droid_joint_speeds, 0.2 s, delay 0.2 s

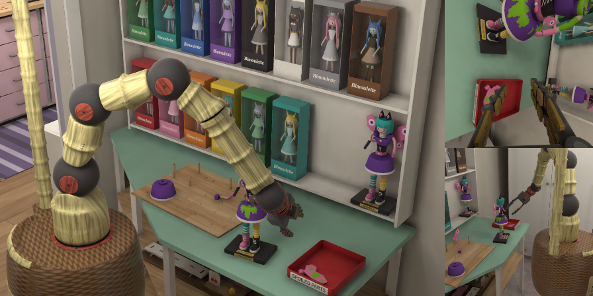R joints 35 16 43 87 71 45 -40, 632 -190 967, 55 43 -71, 57 43 70, 54. Torso joints 253. Base. Camera -323 -1654 2064, 40 81 -44, 90 -44 -1

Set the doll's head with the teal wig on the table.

[-0.26, -0.43, -0.21, 0.39, -0.30, -0.19, 0.62, 0.44, 0.000, 0.000, 0.000, 0.00]
